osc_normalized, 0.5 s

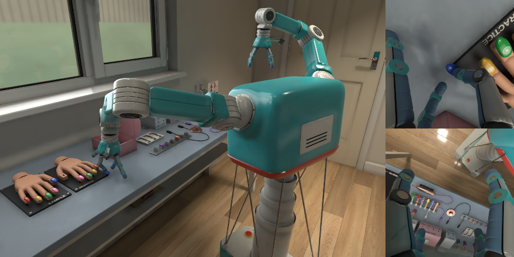R 328 -186 372, 0 0 -100, 0 100 0, 126, tips 0 -73 123, 72 0 123, 0 72 123, -72 0 123. L 367 584 29, 11 9 -99, -34 94 5, 19, tips 0 17 123, 90 0 114, 0 -16 123, -96 0 108. Base. Camera -557 834 560, 76 -53 -37, -57 -82 0

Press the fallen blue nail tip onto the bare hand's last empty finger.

[0.000, 0.000, 0.000, 0.000, 0.000, 0.000, -1.00, 0.000, 0.000, 0.000, 0.000, 0.000, 0.000, 0.000, 0.000, 0.000, 0.000, 0.000, 0.000, 0.008, -0.005, 0.007, 0.000, 0.000, 0.000, 0.72, 0.000, -0.010, 0.002, 0.000, 0.000, 0.000, 0.000, 0.000, 0.000, 0.000, 0.000, 0.000, 0.000, 0.000, 0.000]
